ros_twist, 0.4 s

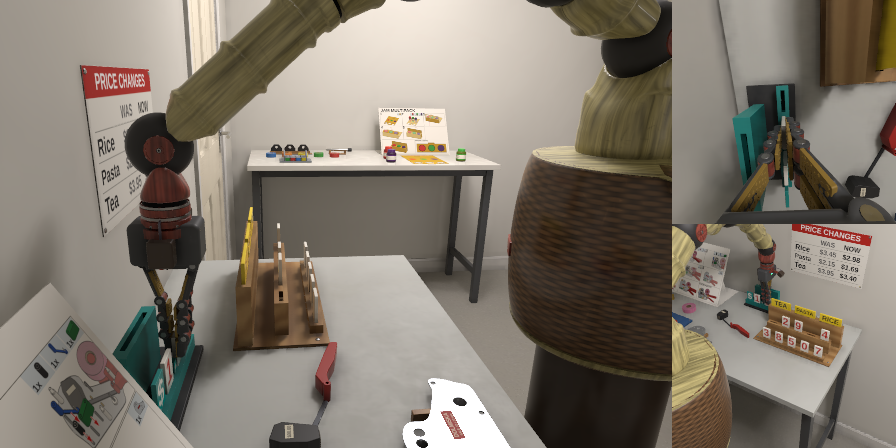R 667 441 67, 1 0 -100, -92 -39 -1, 5. Base. Camera 276 944 430, 28 -91 -30, -95 -30 2

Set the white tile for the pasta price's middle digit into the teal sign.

twist: {linear: {x: 0.001, y: 0.000, z: 0.000}, angular: {x: 0.00, y: 0.00, z: 0.00}}
gripper: {position: 0.020}
cmd_vel: {linear: {x: 0.000, y: 0.000}, angular: {z: 0.000}}
